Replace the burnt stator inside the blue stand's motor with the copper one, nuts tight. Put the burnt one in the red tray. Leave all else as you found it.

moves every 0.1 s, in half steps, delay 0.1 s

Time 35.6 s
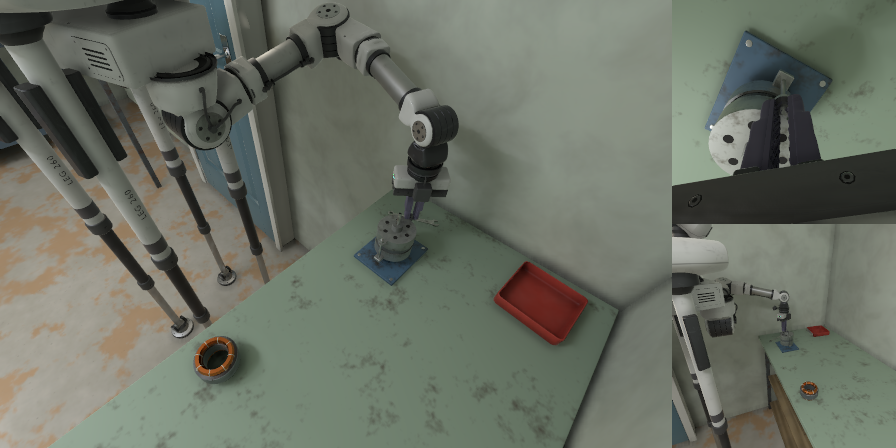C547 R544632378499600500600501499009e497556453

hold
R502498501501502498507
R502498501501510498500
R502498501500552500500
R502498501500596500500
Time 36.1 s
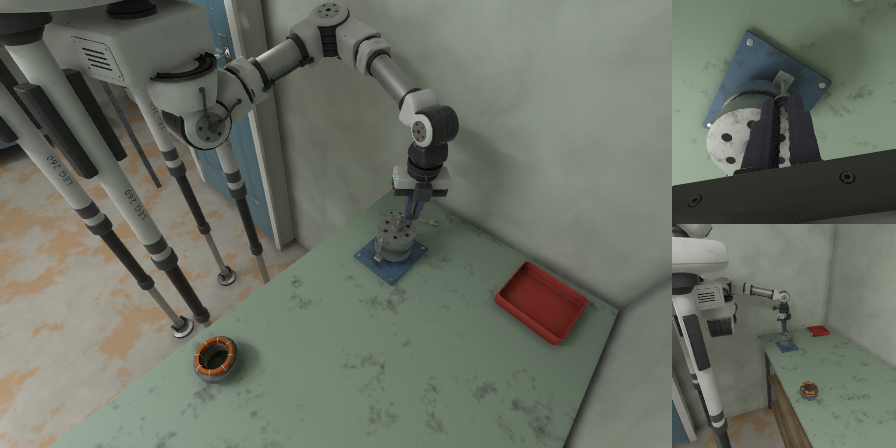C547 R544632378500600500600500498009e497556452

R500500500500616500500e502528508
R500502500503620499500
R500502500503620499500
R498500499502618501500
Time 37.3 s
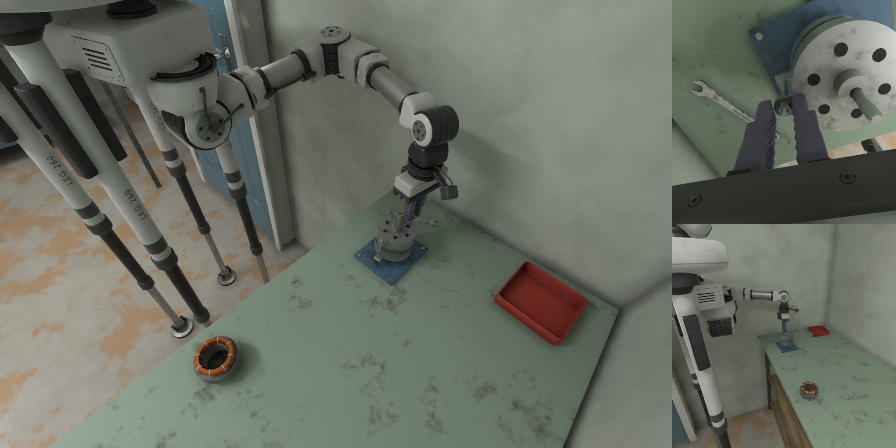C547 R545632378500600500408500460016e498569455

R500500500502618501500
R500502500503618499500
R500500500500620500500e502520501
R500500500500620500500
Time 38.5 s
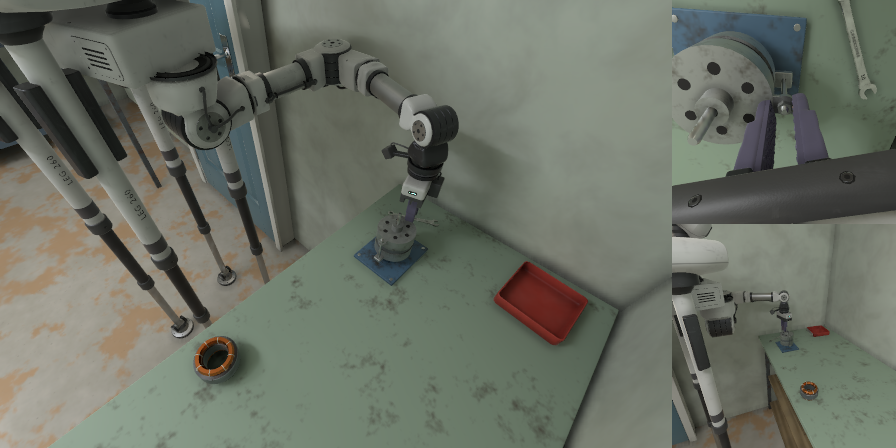C547 R545632378500600500554500584016e499575455

hold
hold
R500500500500498500492
R500500500500490500500
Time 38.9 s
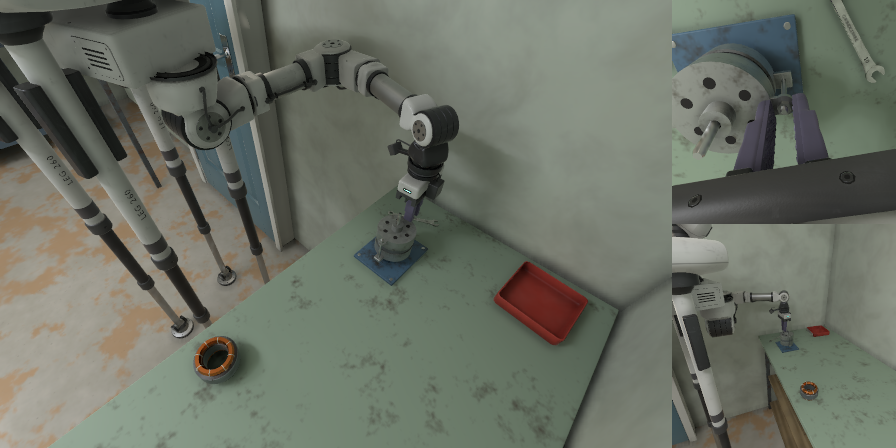C547 R545632378500600500564500577016e499575456

R500500500500452500500e499502502
R500500500500412500500
R500500500498394499500
R500500500498390499500
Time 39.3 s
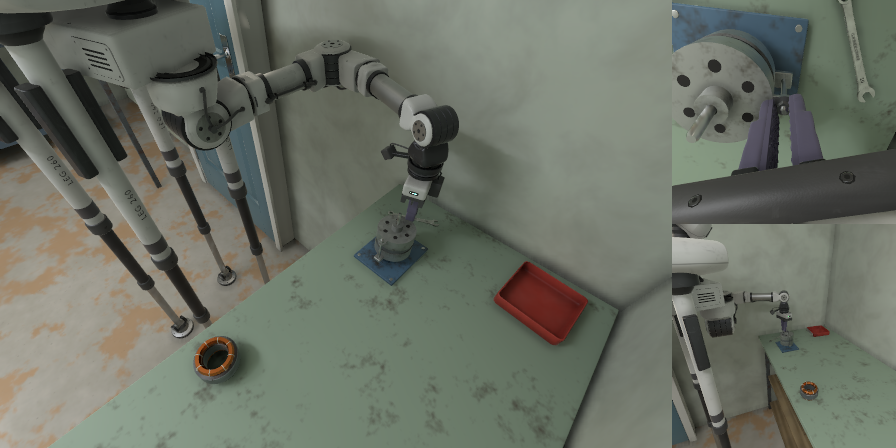C547 R545632378500600500533500594010e499575455

R500500500498390499500
R500500500500390500497
R501500498499390502500
R501500498497390501500e500498500
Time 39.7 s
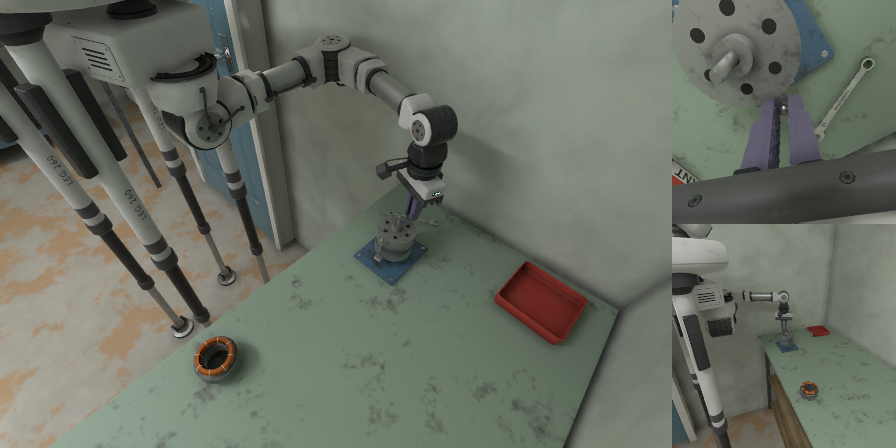C547 R545632378500600500444500583009e499572455

R501500498498390499500
R501500498498390499500
R501500498498390499500
R501500498498390499500
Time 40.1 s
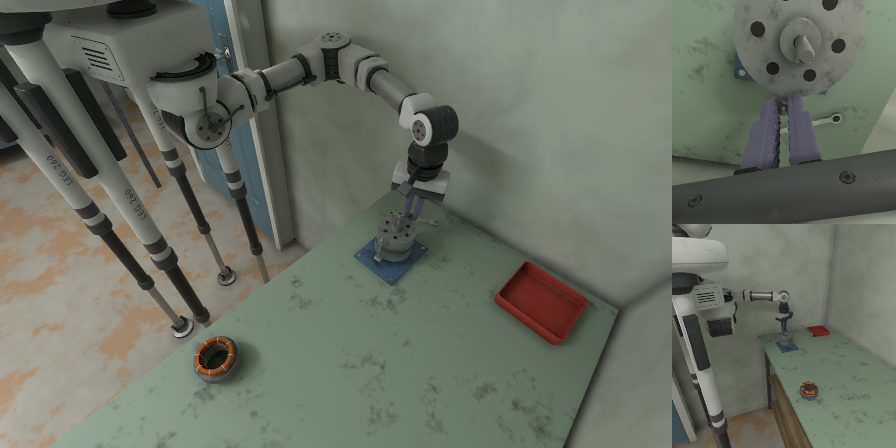C547 R545632378500600500403500525009e499571455

R501500498498390499500
R501500498498390499500
R501500498499390497500
R501500498499390497500
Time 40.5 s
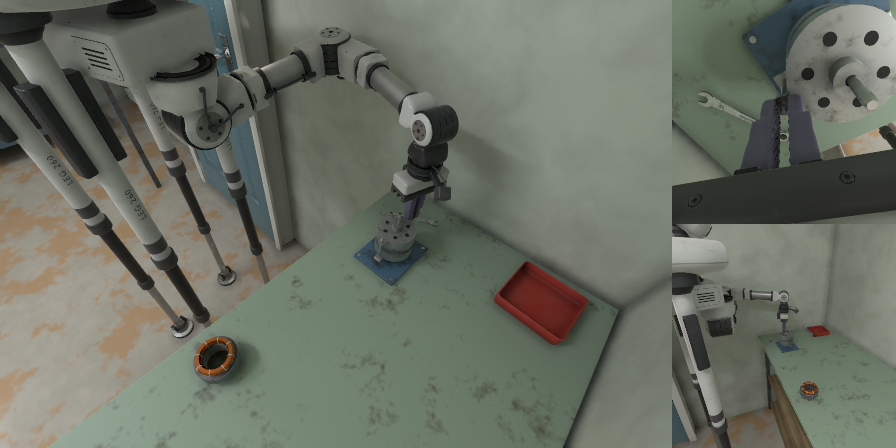C547 R545632378500600500416500445009e498568455

R501500498498390499500
R503500499498390499500
R503498499498390499500e498490499
R503498499498390499500
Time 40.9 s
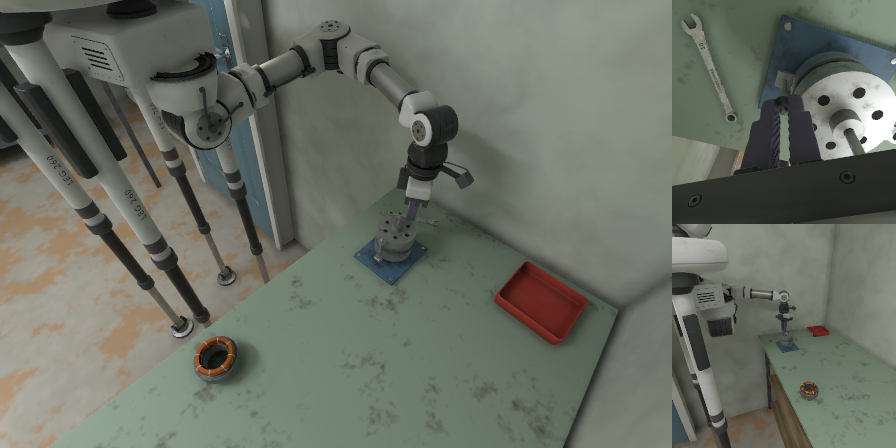C547 R544632378500600501495501400009e498564454

R503498499498390499500
R503498499499390497500
R503498499499390497500
R502498501498390499500
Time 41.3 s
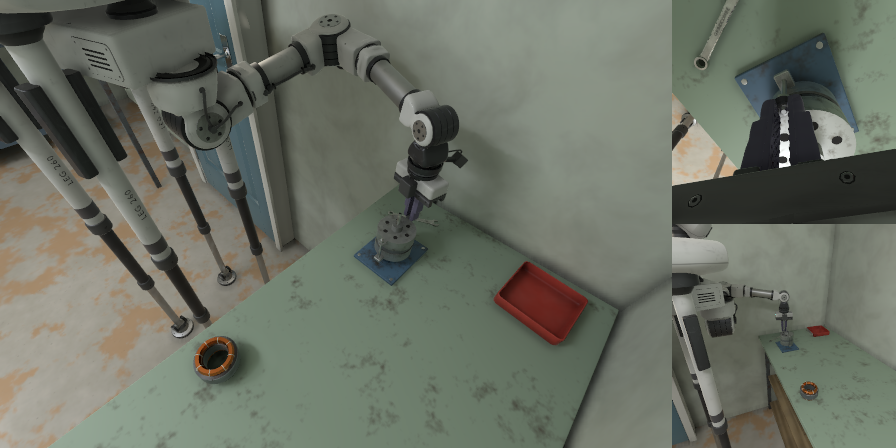C547 R544632378499600500562501422009e498561454

R502498501498390499500
R502498501498398499500
R502498501501436498500
hold
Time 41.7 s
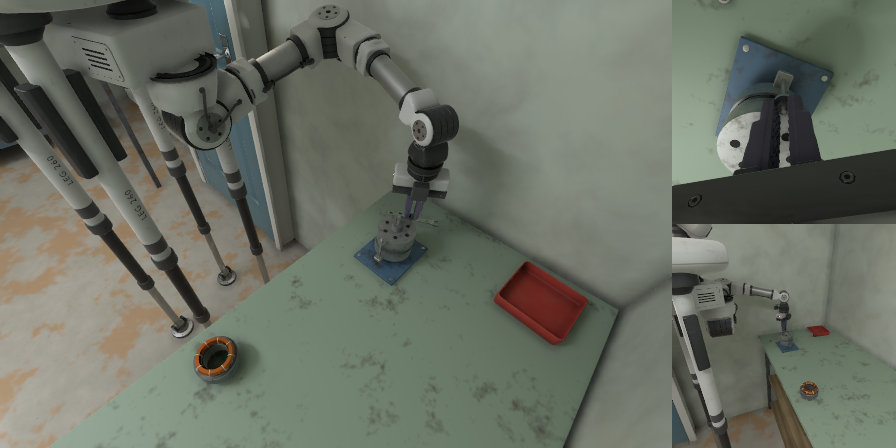C547 R544632378499600500600501491009e497557453

R502498501500496500500
hold
R502498501500502500507
hold
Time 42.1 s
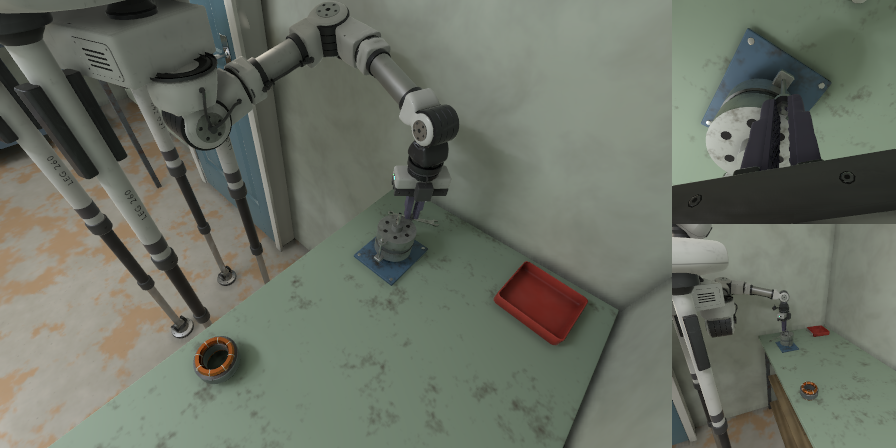C547 R544632378499600500600501502009e497556452

R502498501501510498500e501508503
R502498501501552498500
R502498501500596500500
R500502500502616501500
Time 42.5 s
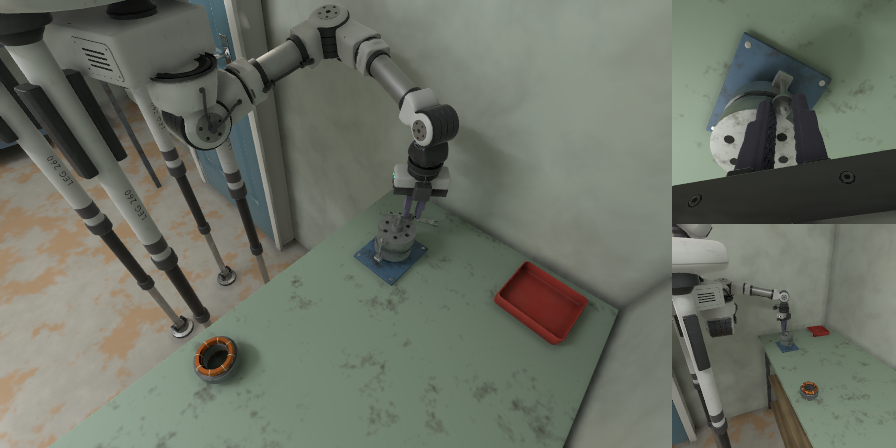C547 R545631378500600500599500485016e497558453

R500502500503618499500
R498500499502618501500
R498500499502620501500
R500500500500620500500e500524507
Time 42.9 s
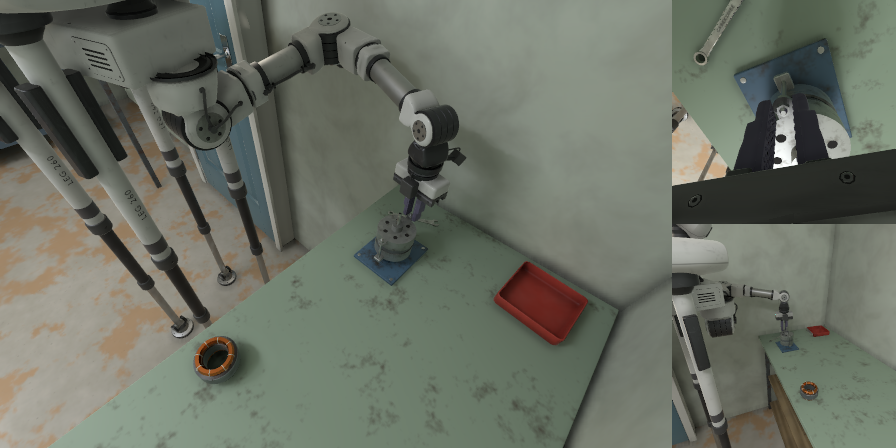C547 R545631378500600501541501409016e498563454

R500500500500618500500
R500500500500618500500
R500502500502620501500
R500500500503620499500
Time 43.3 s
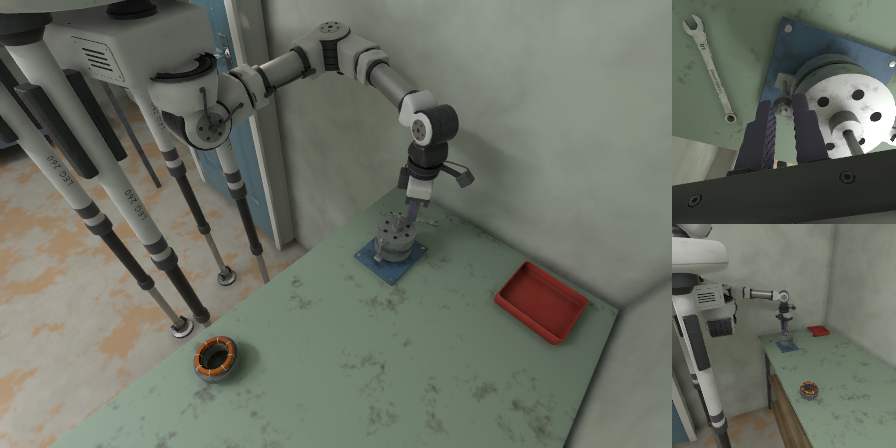C547 R545632378500600500465500406016e498566455

R500500500500618500500
R500500500500618500500
R500500500502620501500e501518503
R500500500502620501500
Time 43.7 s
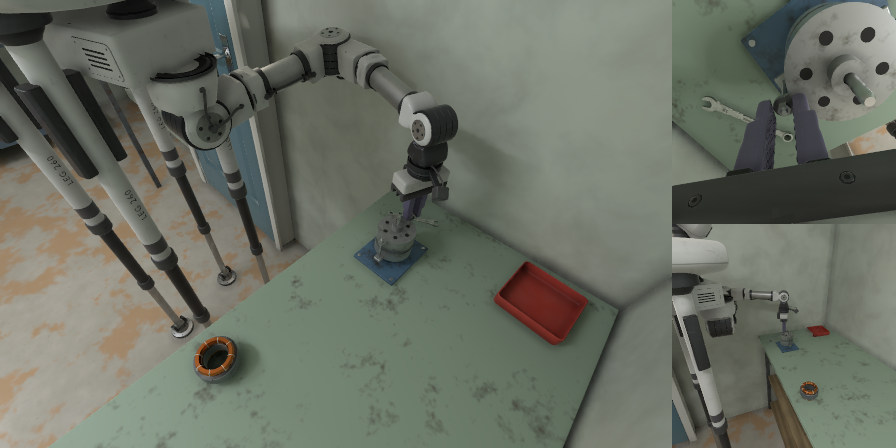C547 R545632378500600500402500480016e498570455

R500500500502618501500
R500500500500618500500
R500500500500620500500
R500500500503620499500
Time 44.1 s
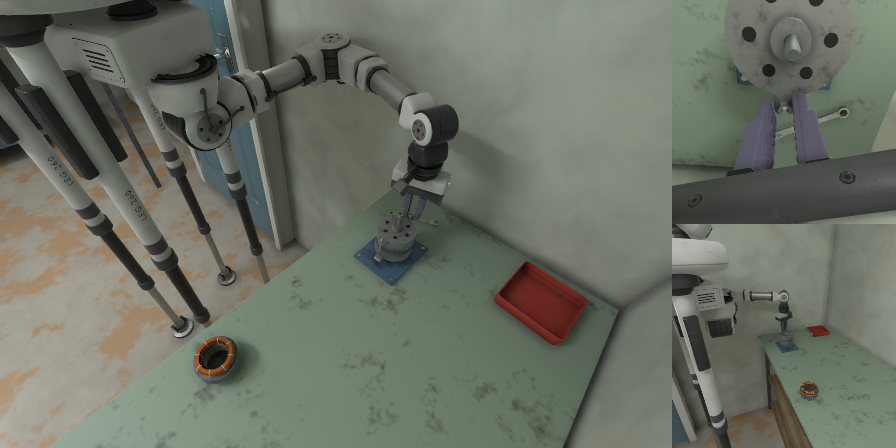C547 R545632378500600499417500556016e499572456

R500500500503618499500
R500500500502618501500
R500500500502620501500
R500500500500620500500
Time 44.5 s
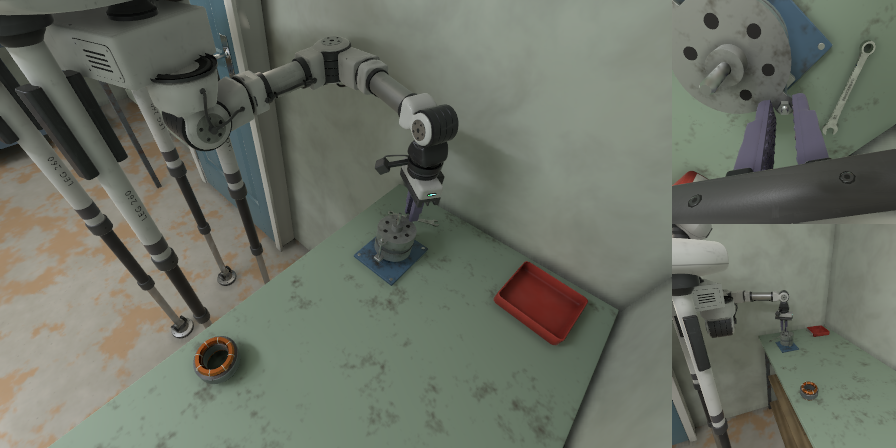C547 R545631378500600500492500600016e499574456

R498500499500610500500e503518499
R500500500500568500500
R500502500500526500500
hold
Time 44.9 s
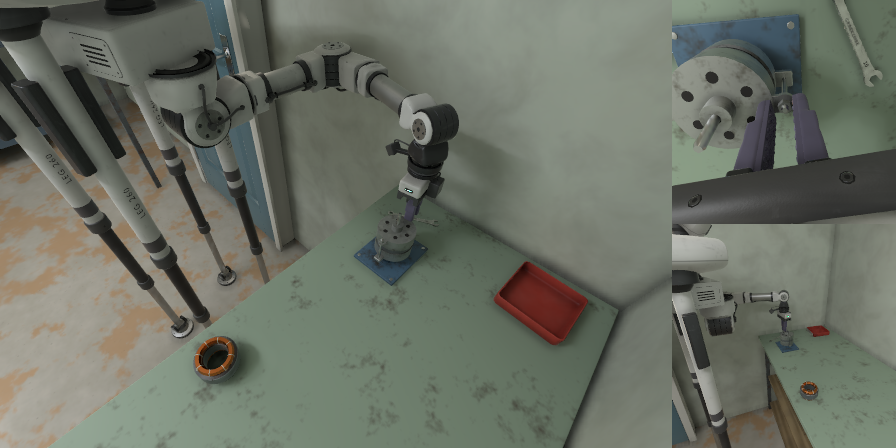C547 R545631378500600499561501579016e499576456

hold
R500500500500498500492
R500500500500488500500
R500500500500448500500
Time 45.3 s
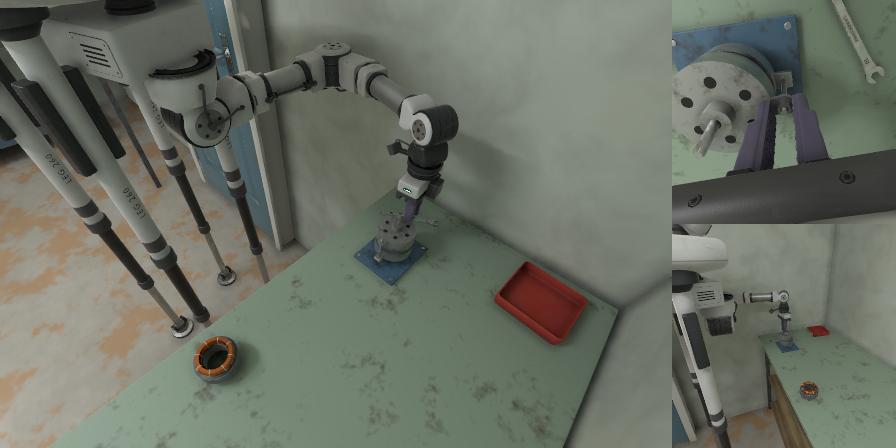C547 R545632378500600499563501578016e499577456

R500500500500406500500
R500500500500386500500
R500500500498380499497
R500500500498380499500
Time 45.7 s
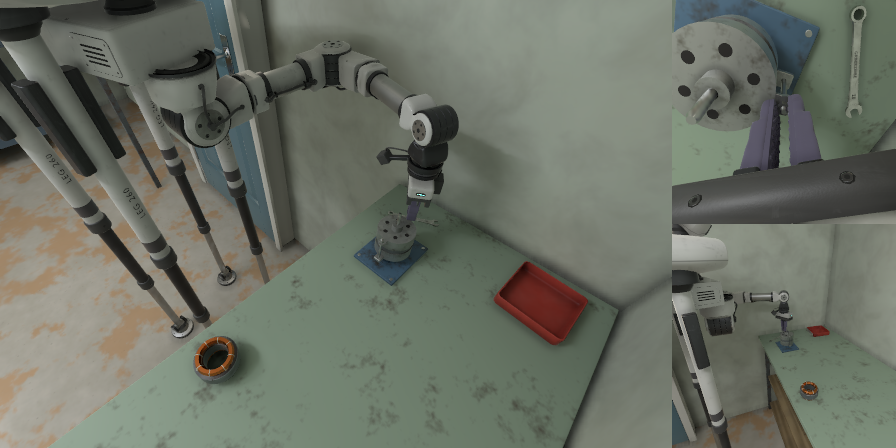C547 R545632378500600500508500600009e499575456

R501500498498382499500
R501500498497382501500
R501500498497380501500
R501498498498380499500
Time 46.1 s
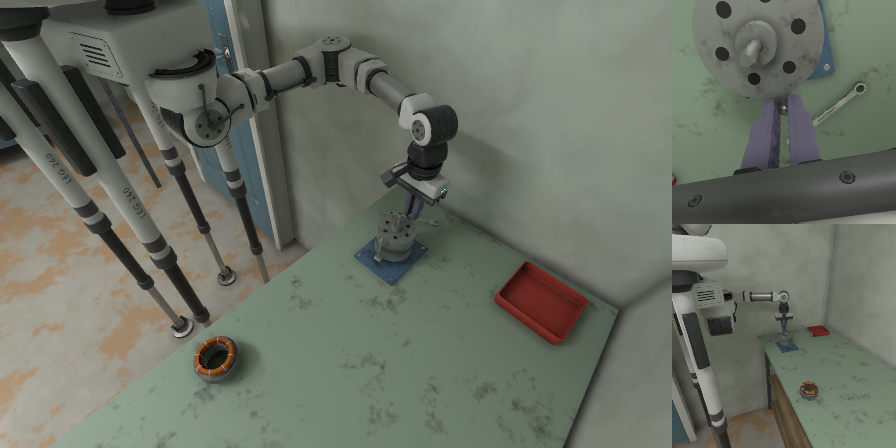C547 R545632378500600500427500569009e499573456

R501498498498382499500e501498498
R501498498498382499500
R501498498498380499500
R501498498498380499500
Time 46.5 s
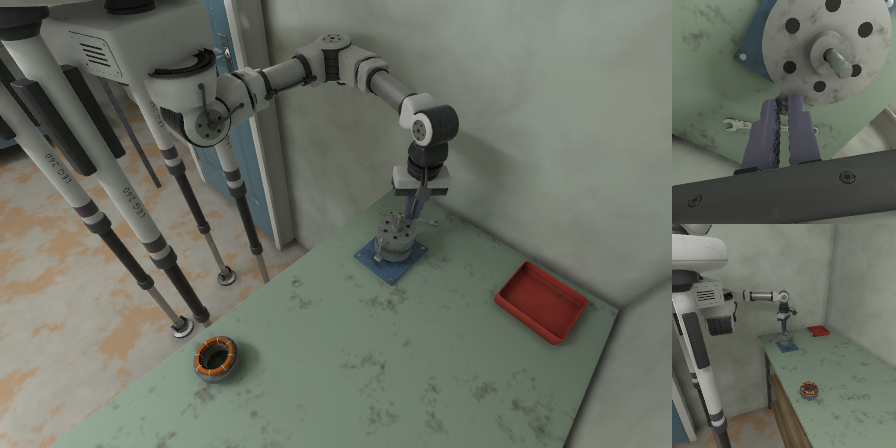C547 R545632378500600500401500486009e499572455

R501498498499382497500
R501498498499382497500
R501498498499380497500
R503498499498380499500
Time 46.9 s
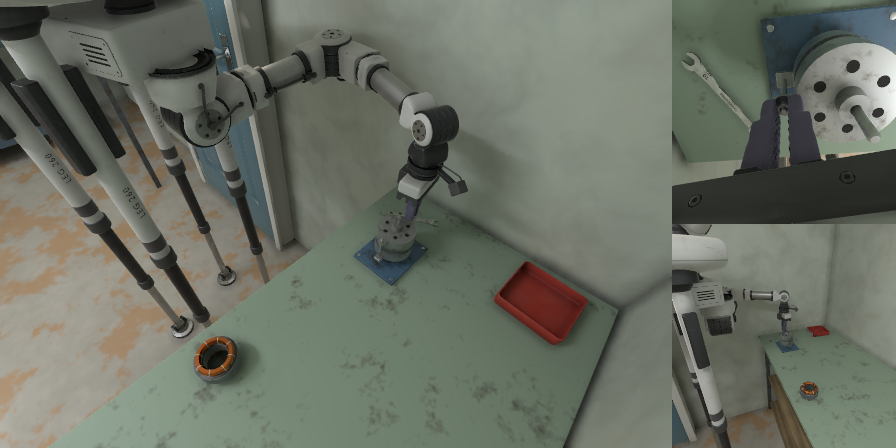C547 R545632378499600501449500414009e499569455

R503498499498382499500
R503498499499382497500
R503498499499380497500
R503498499499380497500e498490499
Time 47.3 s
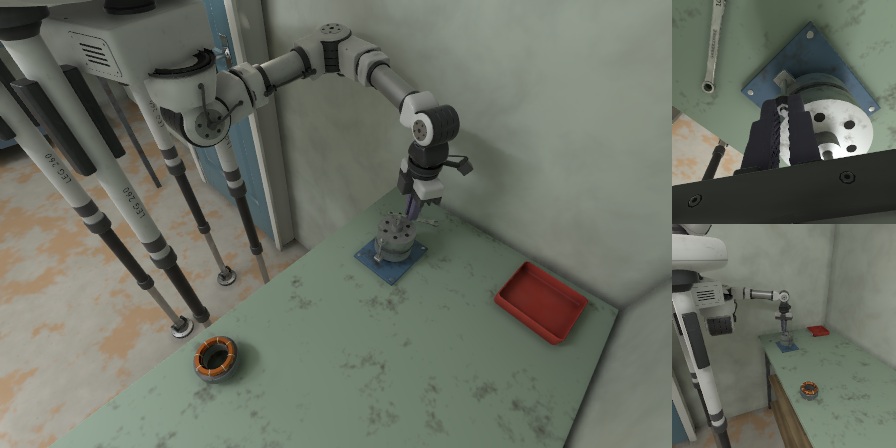C547 R544632378499600500536501407009e499566455

R502498501498380499500
R502498501498382499500
R502498501498390499500
R502498501501430498500
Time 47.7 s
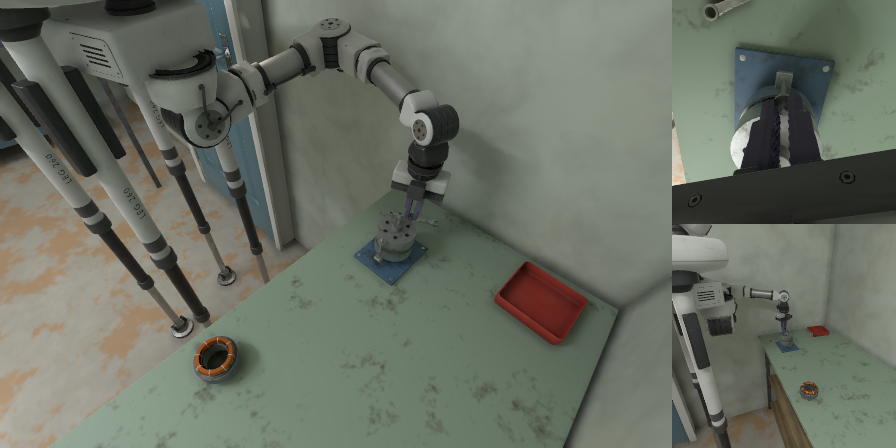C547 R545632378499600500595501470009e498563454

hold
R502498501500496500500
hold
R502498501500500500507
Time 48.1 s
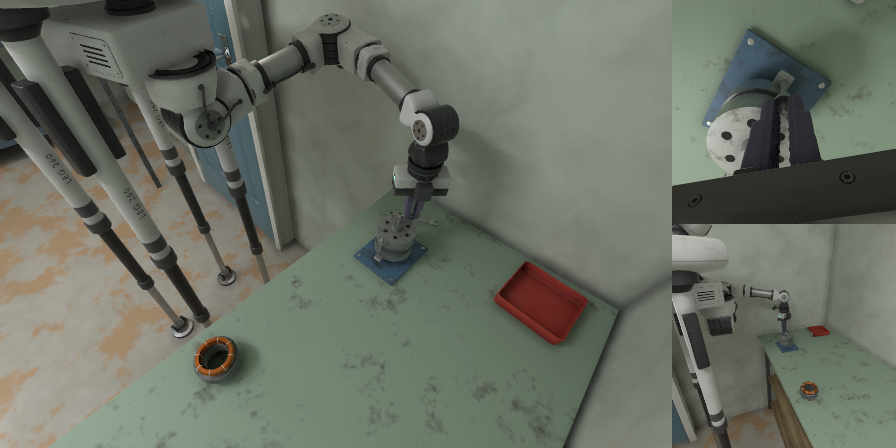C547 R545632378499600500600501501009e498562454

R502498501501502498500
R502498501501512498500
R502498501500552500500
R502498501500596500500
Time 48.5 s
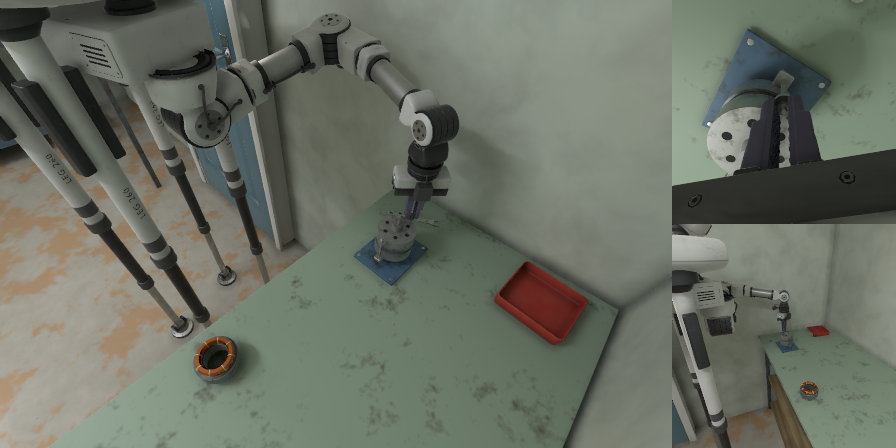C547 R545632378499600500600501498009e498562454

R502498501501616498500
R502498501501620498500e503522502
R502498501501622498500
R500500500502622501500
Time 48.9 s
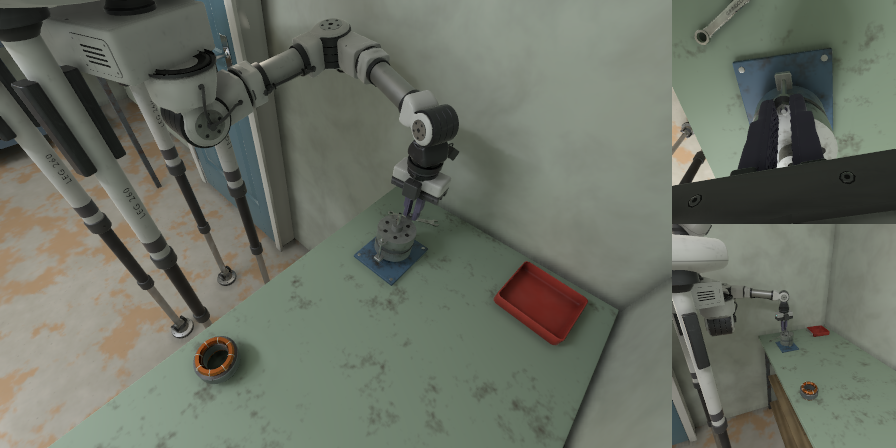C547 R545631378500600500570500428016e498565455

R498502499502620501500
R500500500500618500500
R500500500500618500500
R500500500503620499500e502518501
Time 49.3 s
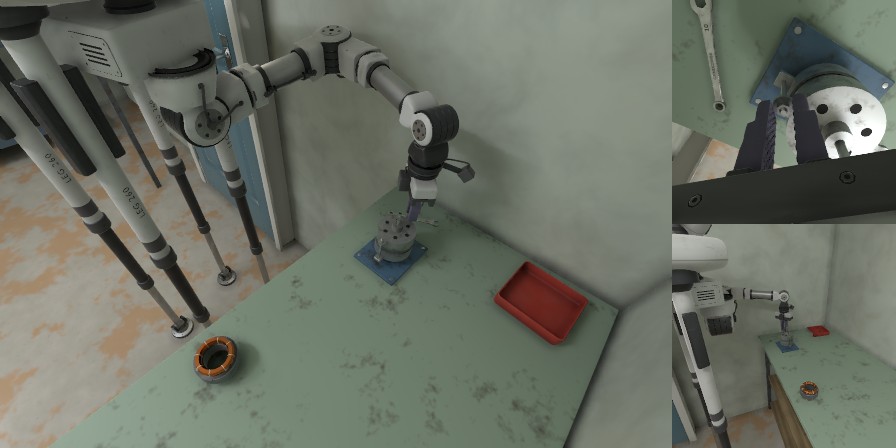C547 R545631378500600500486500401016e499568455

R500500500503620499500
R500500500502618501500
R500500500502618501500
R500500500500620500500
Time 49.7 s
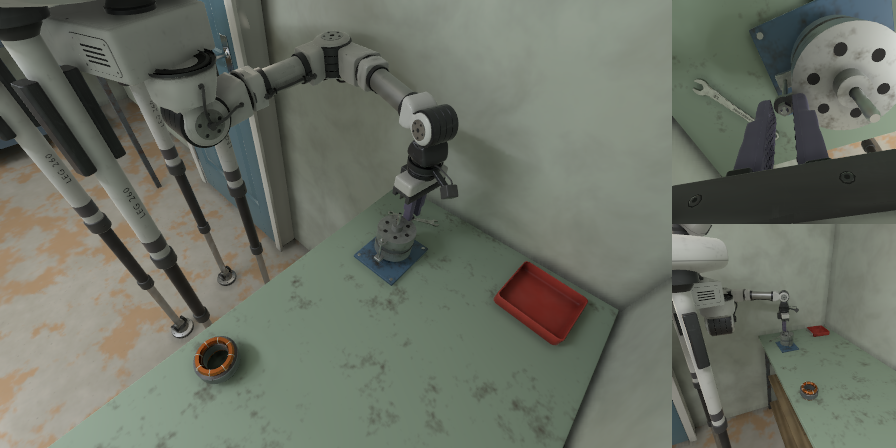C547 R545631378500600500414501449016e499571455

R498500499500620500500
R500500500502618501500e503516499
R500500500502618501500
R500502500502620501500
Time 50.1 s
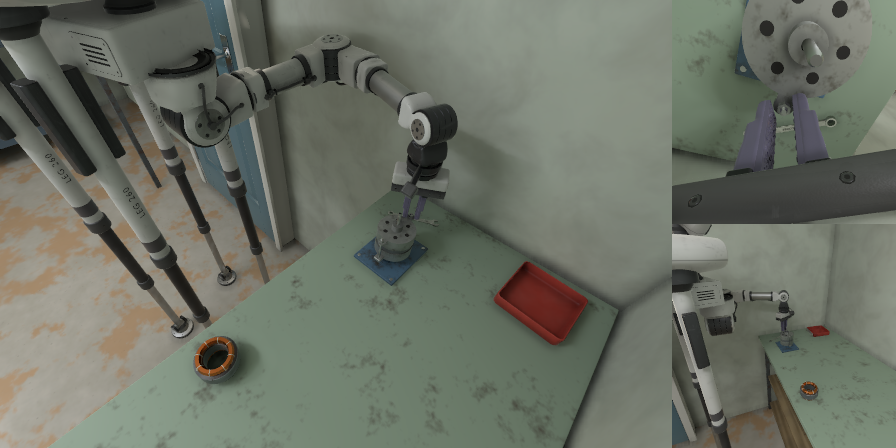C547 R545631378500600500407500536016e499573456

R500502500502620501500
R500500500500618500500
R500500500500618500500e500512500
R500500500502620501500
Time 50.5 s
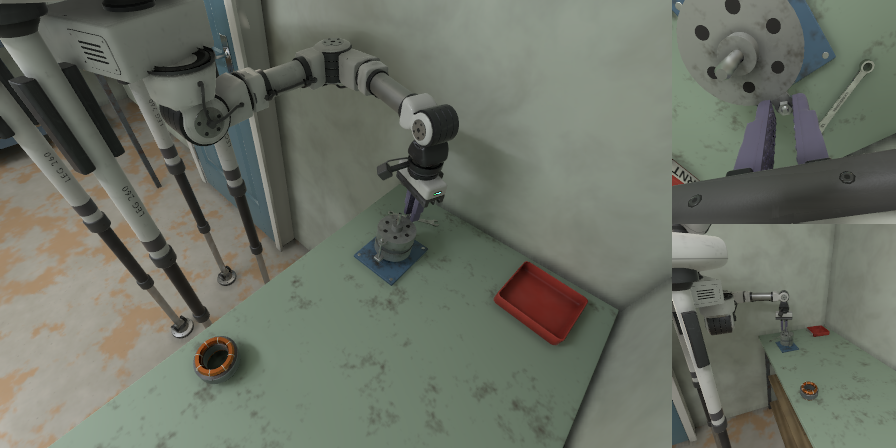C547 R545631378500600499470500595016e499574456

R500500500502620501500
R500498500501610498500
R500500500500568500500
R500500500500526500500
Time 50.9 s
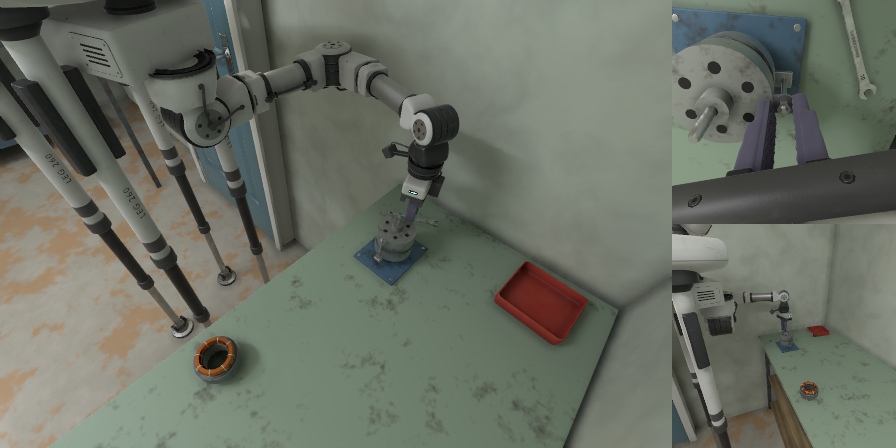C547 R545631378500600500554500584016e499576456

hold
hold
R500500500500498500492
R500500500500488500500
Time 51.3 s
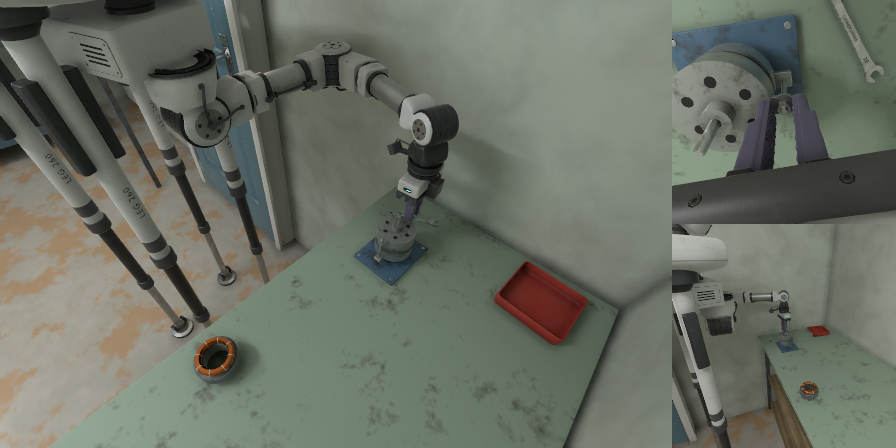C547 R545631378500600500563500577016e499576456

R500500500500448500500
R500500500500406500500
R500500500500386500500
R500500500498380499497e501502498
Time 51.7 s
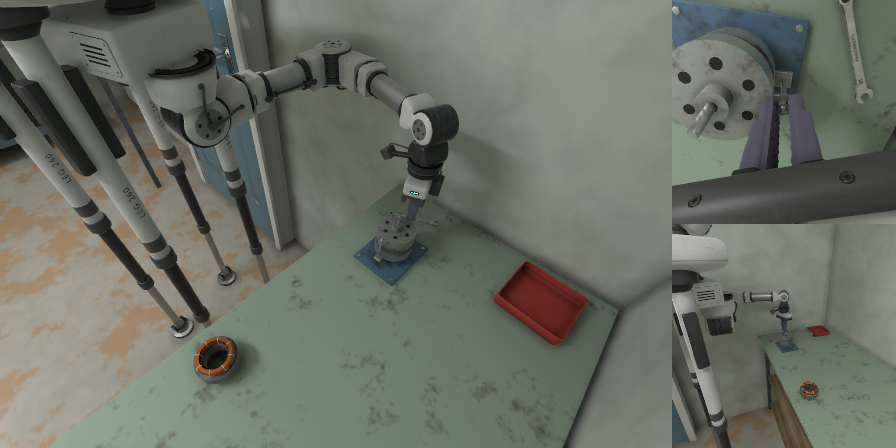C547 R545631378500600500530500595010e499575456

R498500499498380499497
R498500499498380499497
R499500497497382501497
R501500498497382501497
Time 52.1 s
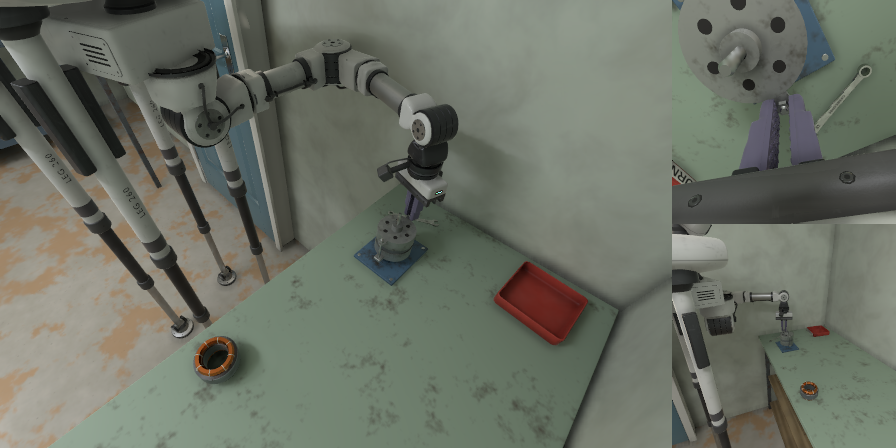C547 R545631378500600500435500576010e499574456

R501500498498380499497
R501500498498380499497
R501500498498382499500
R501500498498382499497
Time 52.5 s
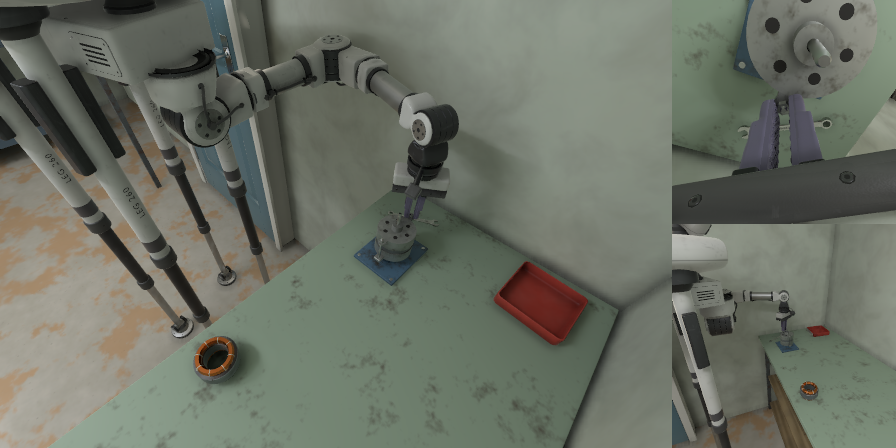C547 R545631378500600500400500508010e499572455

R501500498498380499497
R501500498499380497497
R501500498499382497497
R501500498498382499500
